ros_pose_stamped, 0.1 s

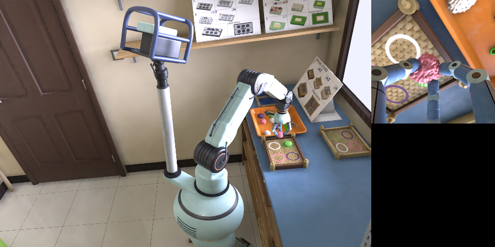R 555 -55 91, 1 0 -100, 91 -42 1, 29, tips 0 -31 147, 15 9 147, -16 9 147. Base. Camera -710 -619 1181, 55 60 -58, 66 -74 -14
pose: {position: {x: 0.5549, y: -0.0547, z: 0.0907}, orientation: {x: 0.842, y: 0.540, z: 0.005, w: 0.003}}
gripper: {position: 0.0288}
thumb: {thumb_x: 0.0000, thumb_y: -0.0312, thumb_z: 0.1471}
index: {index_x: 0.0152, index_y: 0.0094, index_z: 0.1468}
middle: {middle_x: -0.0156, middle_y: 0.0092, middle_z: 0.1471}
base: {forward: 0.0000, left: 0.0000, turn_left: 0.000}

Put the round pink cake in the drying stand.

pose: {position: {x: 0.5050, y: -0.0806, z: 0.0908}, orientation: {x: 0.830, y: 0.558, z: 0.001, w: 0.001}}
gripper: {position: 0.0141}
thumb: {thumb_x: 0.0000, thumb_y: -0.0269, thumb_z: 0.1459}
index: {index_x: 0.0106, index_y: 0.0063, index_z: 0.1447}
middle: {middle_x: -0.0108, middle_y: 0.0065, middle_z: 0.1444}
base: {forward: -0.0001, left: 0.0000, turn_left: 0.000}
